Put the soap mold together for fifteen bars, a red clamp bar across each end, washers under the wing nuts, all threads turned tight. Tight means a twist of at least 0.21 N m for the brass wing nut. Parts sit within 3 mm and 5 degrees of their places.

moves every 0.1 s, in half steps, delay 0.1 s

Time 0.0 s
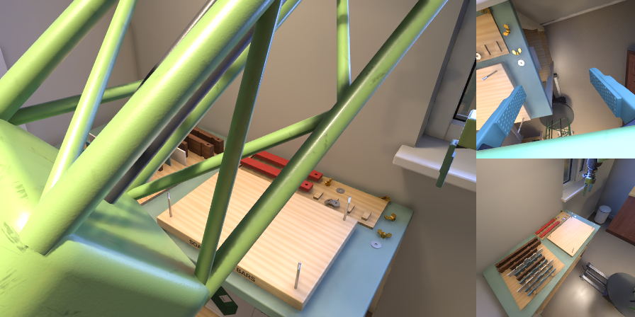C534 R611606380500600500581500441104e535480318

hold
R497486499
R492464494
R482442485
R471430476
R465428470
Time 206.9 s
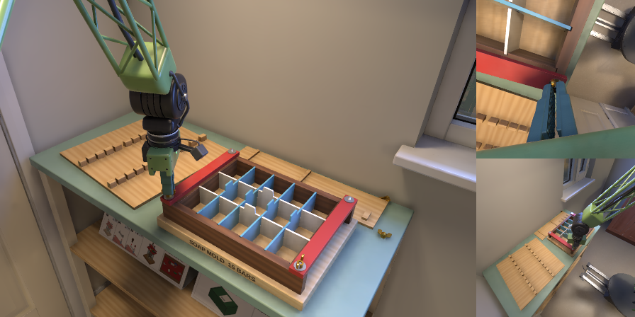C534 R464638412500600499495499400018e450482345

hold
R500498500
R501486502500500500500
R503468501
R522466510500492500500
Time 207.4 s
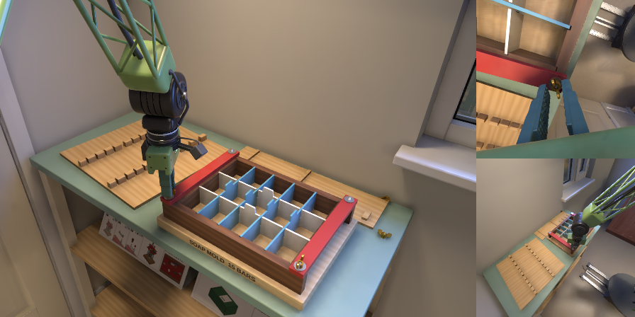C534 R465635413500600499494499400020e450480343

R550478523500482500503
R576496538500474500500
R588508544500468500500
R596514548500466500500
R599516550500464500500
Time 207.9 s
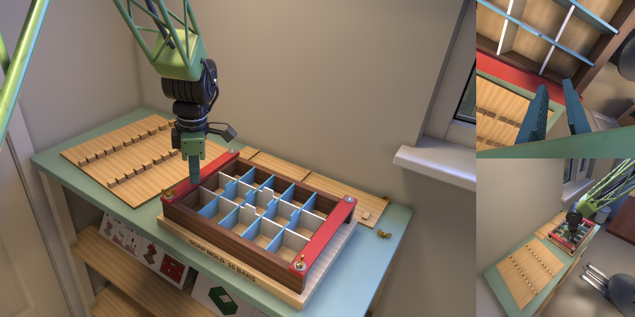C534 R484633422500600499518499402023e461486346

R598514548500464500500
R598514548500466500500
R596516548502466499500
R596516548502464499500
R596514548502464499500
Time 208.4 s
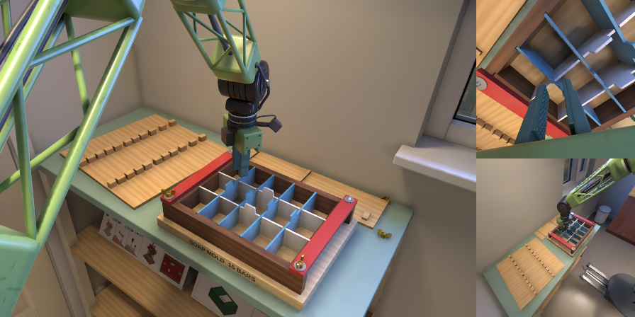C534 R510637435500600499550500413023e477499354

R599516550500466500500
R598516548500466500500
R596518548502466499500
R591528546502468499500
R581540541502470499500
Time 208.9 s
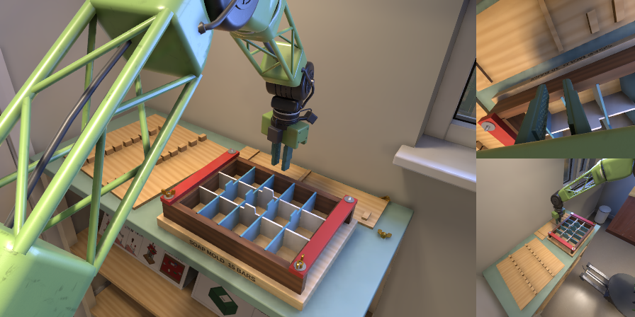C534 R536642448499600499574500433023e492517361

R558548529502478499500
R530542515
R510526505500496500500
hold
hold
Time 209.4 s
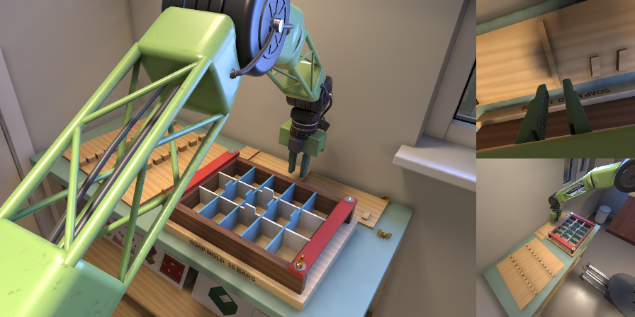C534 R544651452499600499581500441023e498528365

hold
hold
hold
R498526501501500497500
R499552503
R499556503
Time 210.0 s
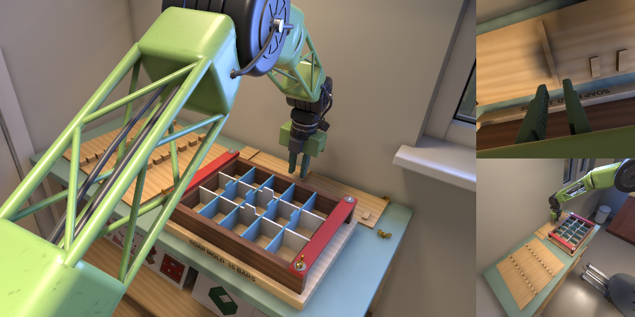C534 R544654452500600500581500441023e498530366

R500540500
R500518500
hold
R500500500
R500500500500500500477
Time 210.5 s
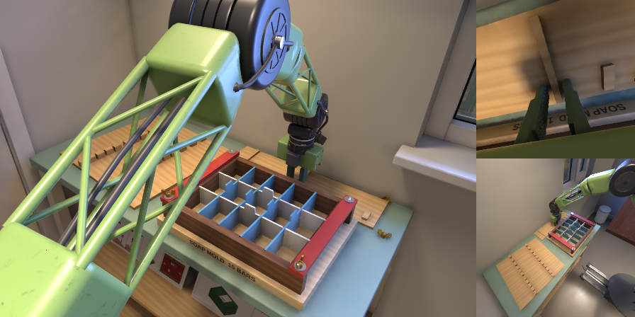C534 R544661452500600500581500441023e499533368

hold
hold
hold
hold
hold
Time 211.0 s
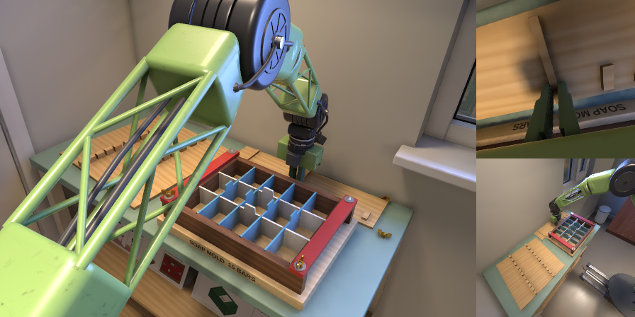C534 R544661452500600500581500441009e499533368

hold
hold
R493500492
R485500482
R484500478
R488500483
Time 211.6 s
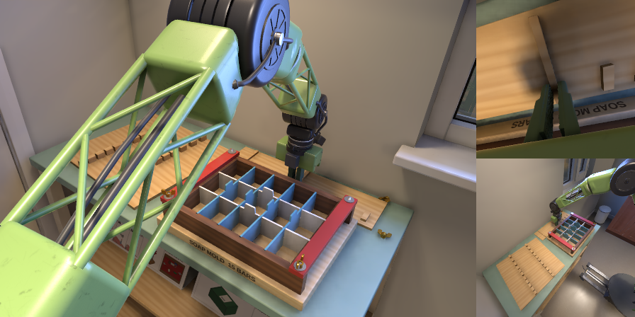C534 R542661450500600500581500441010e498530367

hold
hold
hold
R500498500500500500513
hold
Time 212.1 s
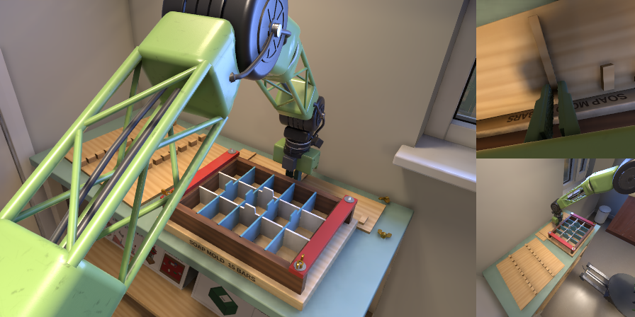C534 R541661448500600500581500441011e498529366

hold
hold
R500498500
R500478500
R500454500
R500424500
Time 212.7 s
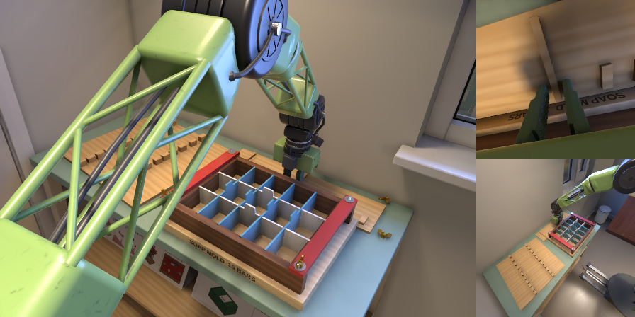C534 R541658448500600500581500441023e497526365

R500408500
R500402500
R501410502
R500434500
R500460500
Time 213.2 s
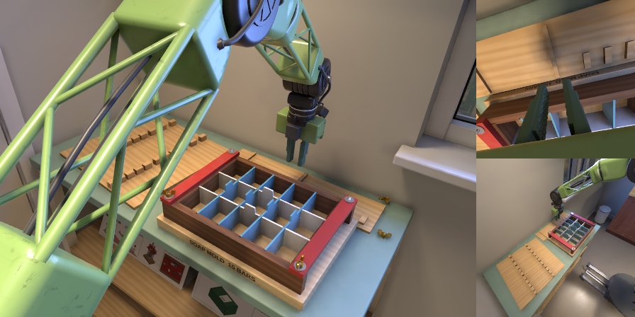C534 R541635448500600500581500441023e494515359

R500482500
hold
hold
hold
B499500500
B491501500
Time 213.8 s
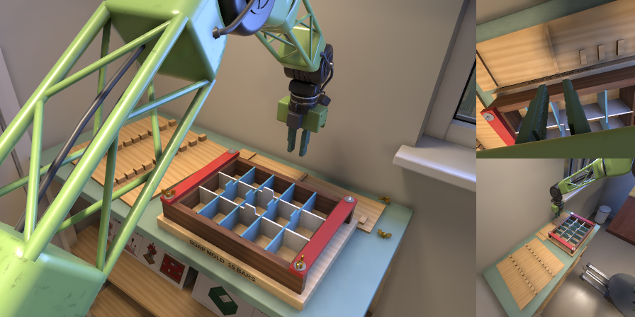C534 R541631448500600500581500441023e494514358

B477504500
B462506501
B453507501
B450508501
B453507500
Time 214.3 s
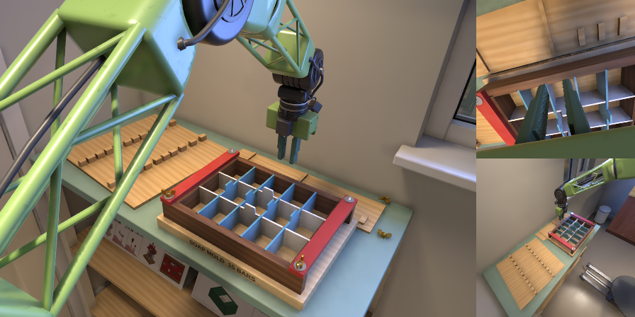C534 R531631435500600500581500441023e482514342

B462505501
B477504500
hold
hold
hold
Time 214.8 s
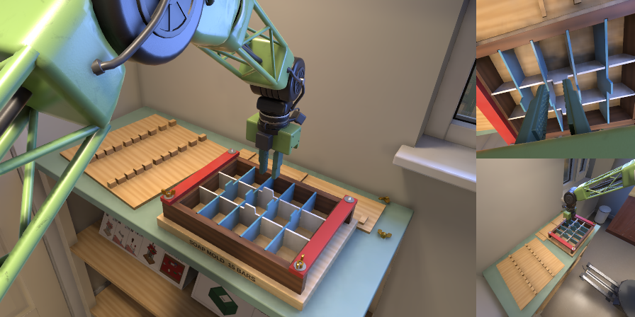C534 R522631424500600500581500442023e475514333

hold
hold
hold
R527502499507500496516
R556502498514498491500
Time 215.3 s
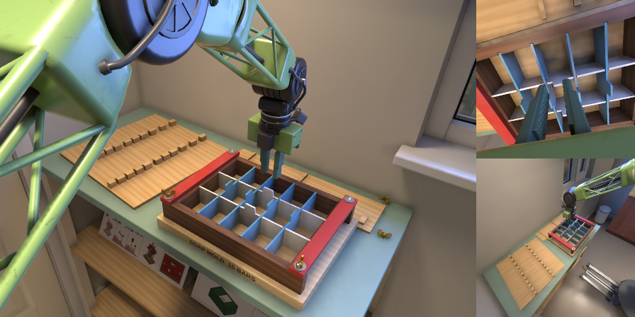C534 R523631424500600500581500442023e476514333

R585502495521498487500
R599502494526498483500
R608502494528496482500
R612502495528496482500
R613506496528498482500
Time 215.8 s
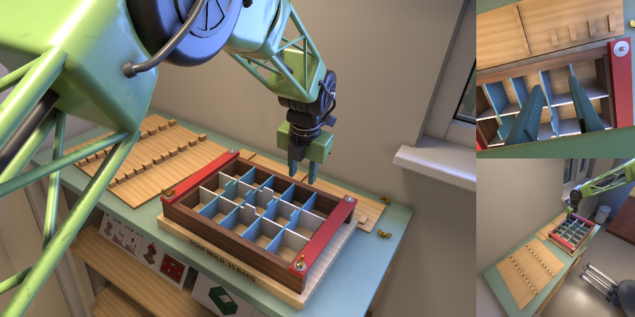C534 R547632423513597521583501444039e487512325

R611506497529498480500
R609510500527498480500
R609512504528498482500
R607520513526496483500
R604528516524498484500
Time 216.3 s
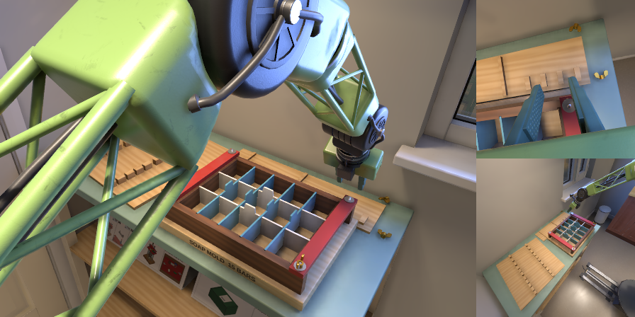C534 R577634423527585545584502446039e501518319

R595542527518498485500
R585552535515498489500
R566562546510500492500
R549564547507500496500
R528552541
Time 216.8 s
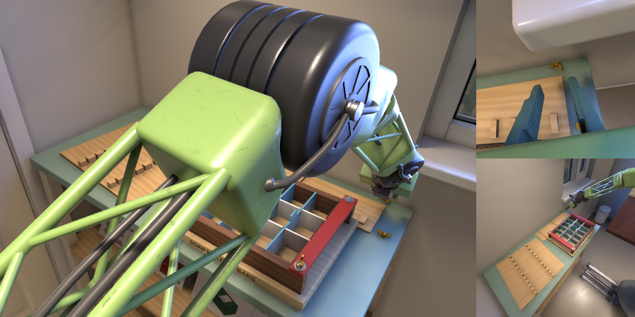C534 R599647432534576556585501447039e513539324

R517534526
R505514515
hold
hold
hold
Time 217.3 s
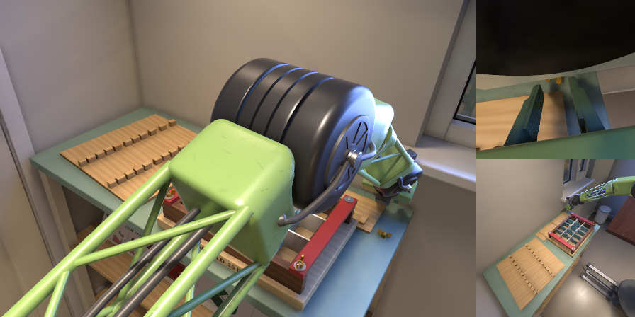C534 R602653437534575557585501447039e515546327

R514506504501500497470
R530512509503500497500
R536518513505502496500
R530518515505502496500
R519518513
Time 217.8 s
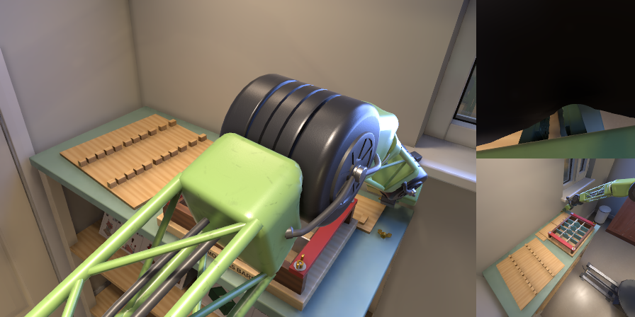C534 R607655439537573558585500447007e518553327

R513520508
R506518504
R501518502
R500508500
R500506500500498500500
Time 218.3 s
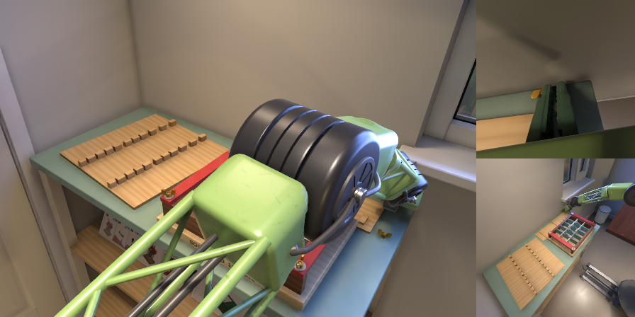C534 R610660440537572559585500447007e519557328

R501506497500494500500
R504506494500488500500
R507506489498480501500
R508506485498474501500
R510504484500470500500
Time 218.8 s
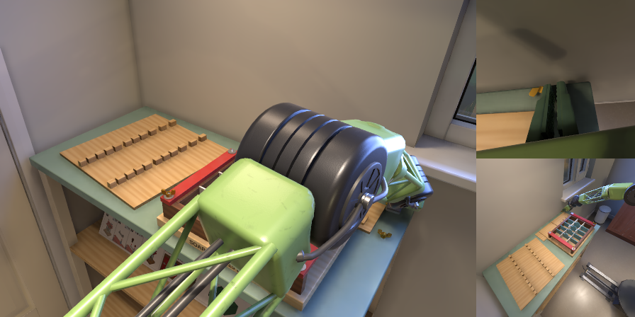C534 R610660439530572562590500456007e523559325

R508498487502468499500
R510498484500468500500
R508500485500470500500
R505500490500478500500
R504500492500484500500
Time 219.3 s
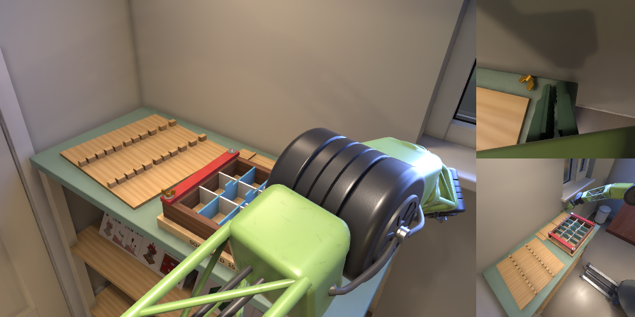C534 R613660435513572568598500482007e530564320

hold
R501502497
hold
hold
hold
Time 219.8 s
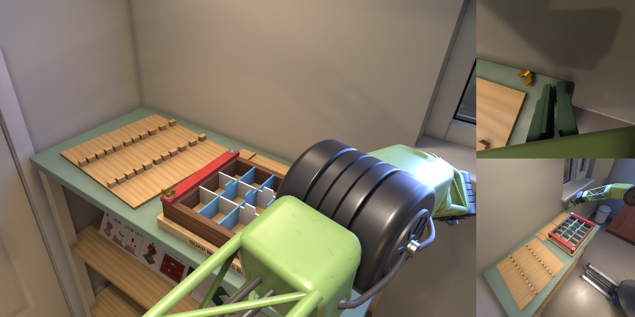C534 R613660434509572569599500487007e531565320

hold
hold
R501502502
hold
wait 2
R489490506501502502500
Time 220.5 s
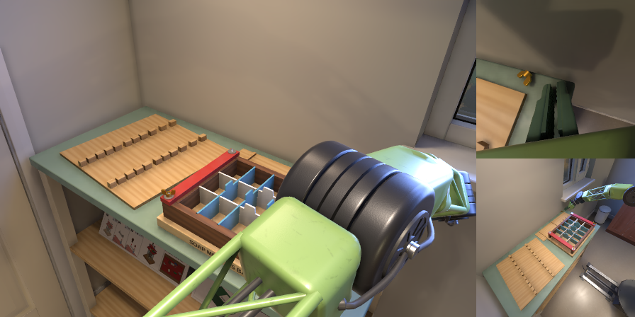C534 R613661434509572569599500487007e531565320

R480482511502504506500
R474480517504514513500
R475488521507524521500
R475490525508528525500
R475490525508528525500
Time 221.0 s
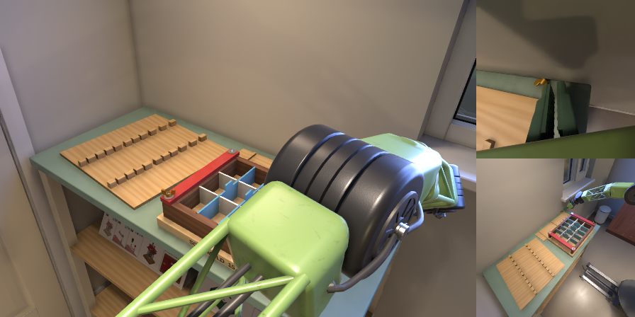C534 R607657439510570571595514473007e527561322

R478498524506522517500
R482502521503514508500
R490510509
R497514503
R500516500
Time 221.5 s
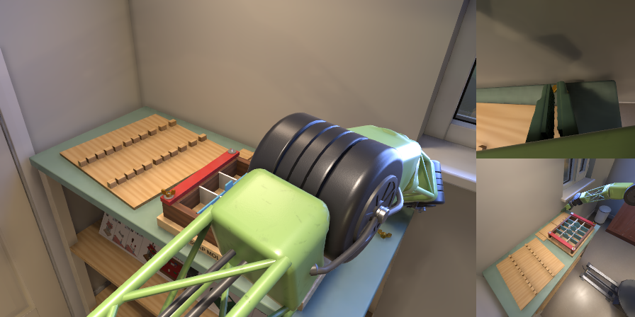C534 R603658443513569571590523462007e524560325

R500514500
hold
R500506500
R500506500
hold
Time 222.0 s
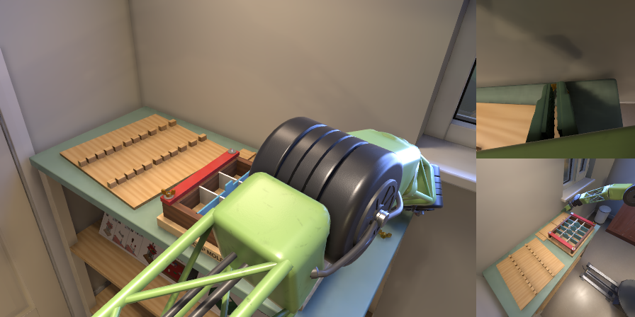C534 R603659443513569572590522463007e524561325

hold
R503506497
R506506494500498500500
R509506489498492501500
R511506484498488501500
R513504481500484500500
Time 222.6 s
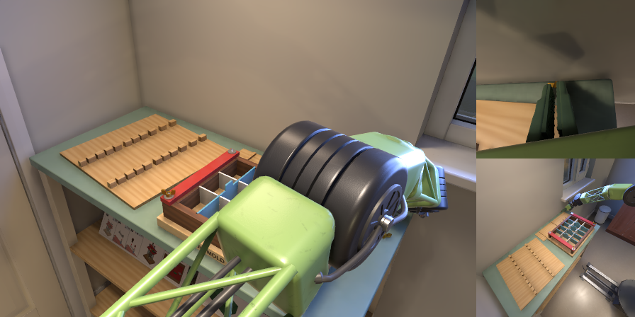C534 R605660441509569572592522467007e526562323

R510502480500480500500
R508500480500476500500
R508500480500476500500
R507502483500480500500
R503498489500486500500
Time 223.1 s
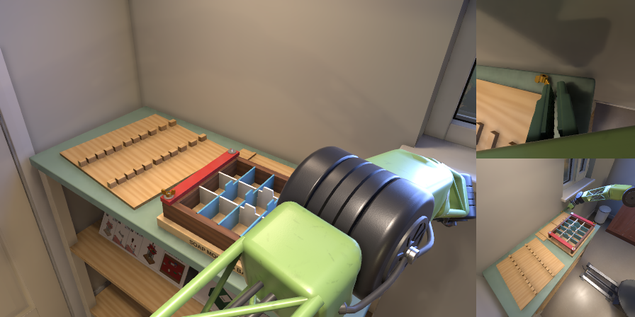C534 R607660436495569572596522485007e533568319

R501498496500492500500
R501500497
hold
hold
R500488494
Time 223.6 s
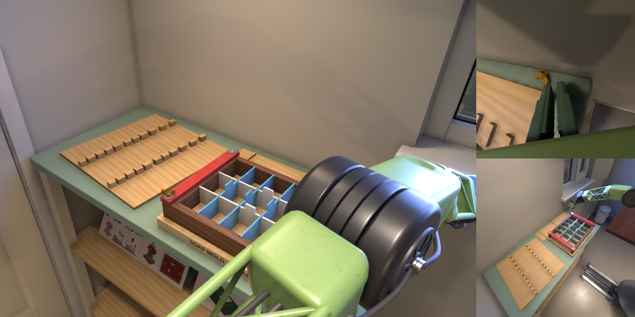C534 R607660435493569572597522489007e533569319

R500476487497504499531
R495474491492514496500
R490484501489524491500
R484494509485532486500
R482492510484534484500
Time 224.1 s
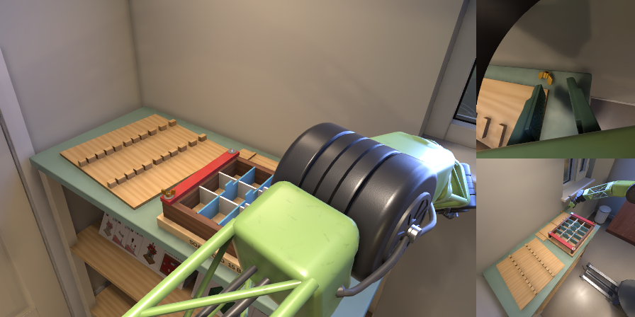C534 R605655434508574567595515472038e527556320

R484490509487534485500
R486494509489530487500
R490494508492524488500
R491496505494518489500
R494498502497512492500
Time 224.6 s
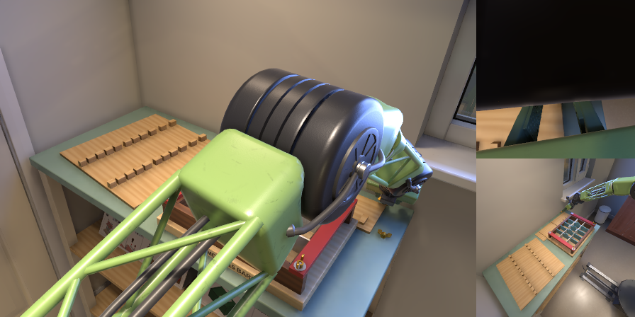C534 R602654436531577555586502449038e516547326

R497496503
hold
hold
hold
R505518515
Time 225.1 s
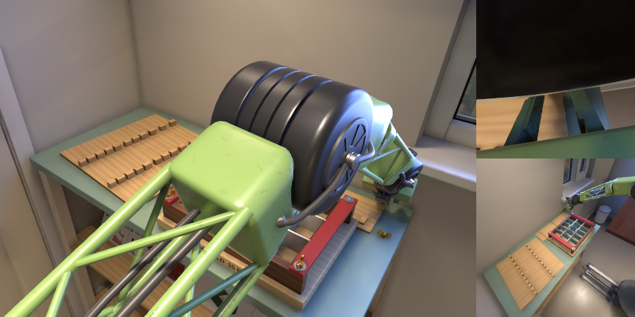C534 R602653437534577554585500447038e515546327

R512534530
R513542534
R511528522
R508512510
hold
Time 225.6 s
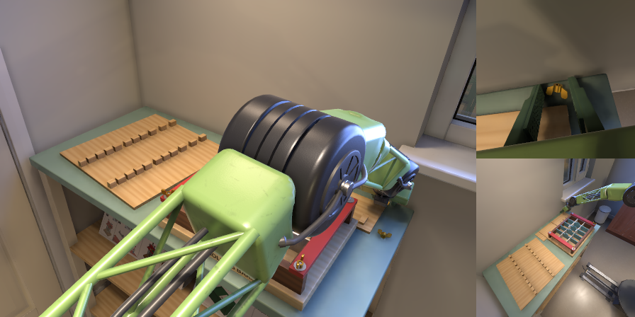C534 R604660442534577554585500447038e516557331

R501504502
hold
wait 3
R501498502
hold
R501498504
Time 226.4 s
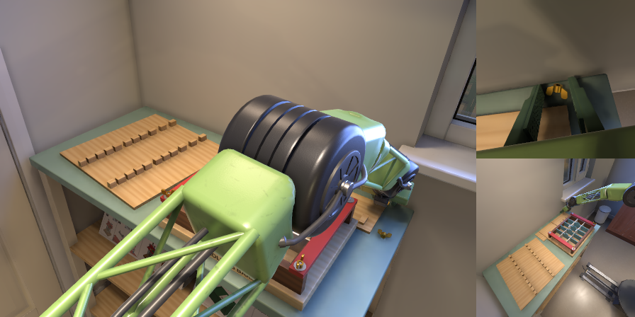C534 R604660443534577554585500447038e516557331

hold
R501500502
hold
hold
R500502500500500500497
R500504500
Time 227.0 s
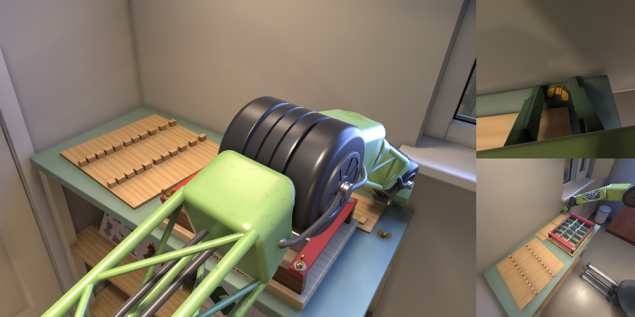C534 R604660443534577554585500447037e516558331

hold
R500502500500500500489
hold
hold
hold
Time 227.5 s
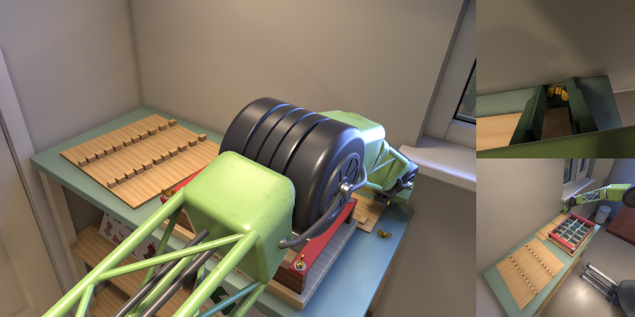C534 R604660443534577554585500447031e516558331

hold
R500500500500500500490
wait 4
R499500498
hold
hold
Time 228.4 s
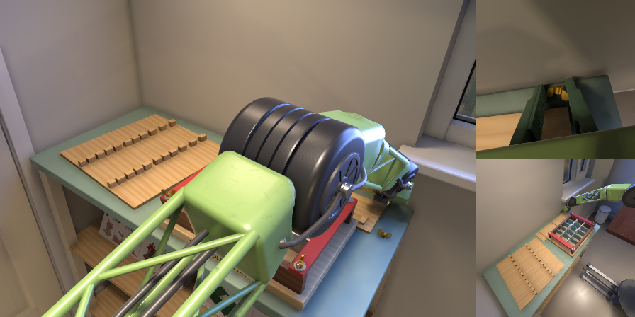C534 R604660443534577554585500447030e516558331

hold
R498492494
R496484489
R492474482
R487468475
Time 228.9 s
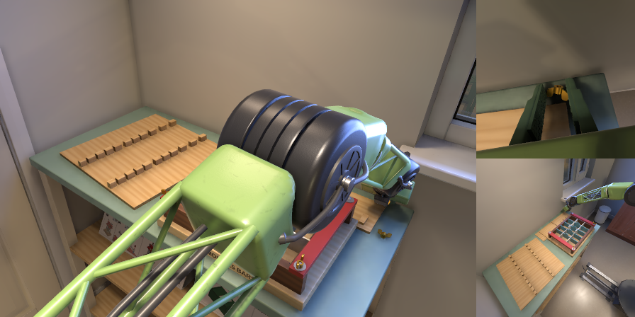C534 R603657441534577554585500447030e516553329

R479448463
R472432453
R468434456499500503500
R470452468497502505500
R476478485494510513500
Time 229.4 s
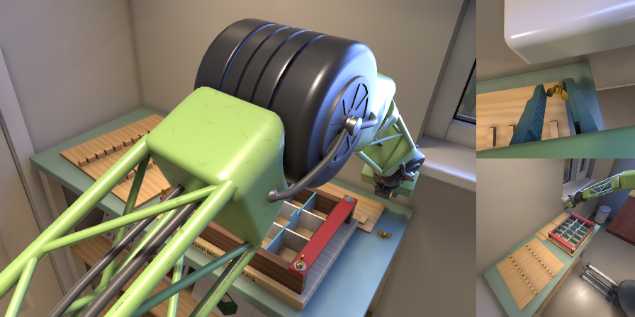C534 R596643430533577554584501446030e511533322

R478498497492518520500
R481514506489522525500
R480520511486528528500
R480526515483534531500
R477534518481538532500
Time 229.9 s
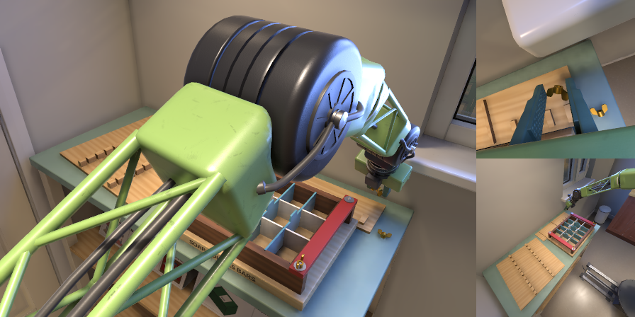C534 R591646432524589538568512428030e509539327

R475532519479542532500
R475532519478544530500
R475534519477542527500
R478534516480536521500
R483534512484528514500
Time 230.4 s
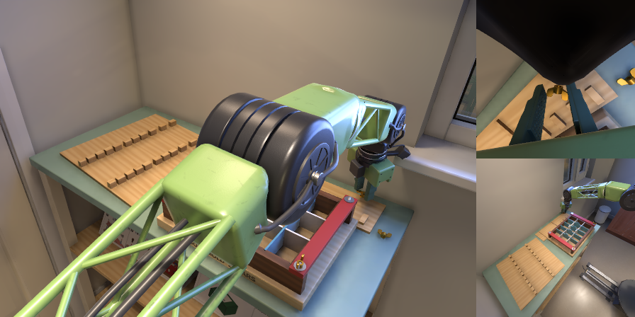C534 R584654437510599513534509406030e510565339

R491532505490514508500
R497528503497504503500
R500516500
hold
hold
